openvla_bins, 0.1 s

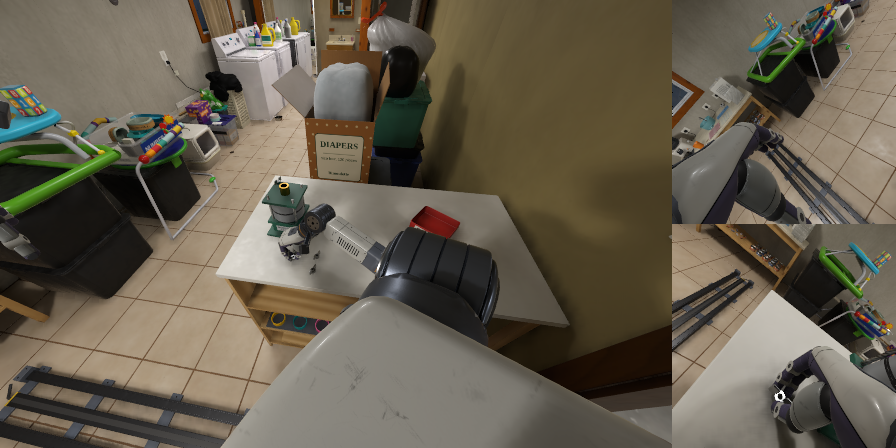R -150 113 792, 0 70 72, -98 -16 15, 8, tips 15 35 124, 25 58 126, 6 57 125, -10 43 56, -22 42 51. L -487 18 340, 0 70 72, 85 37 -37, 96, tips 15 12 123, 21 -106 124, 4 -106 125, -13 -107 122, -28 -104 102. Base. Head -58 46. Camera 660, 0 -70 -72

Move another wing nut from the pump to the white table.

128 128 128 128 128 128 0 127 124 130 129 130 129 128 129 129 128 128 128 128 128 128 128 128 128 128 128 128 255 128 128 128 128 128 128 128 128 128 128 128 128 128 128 128 128 128 128 128 128
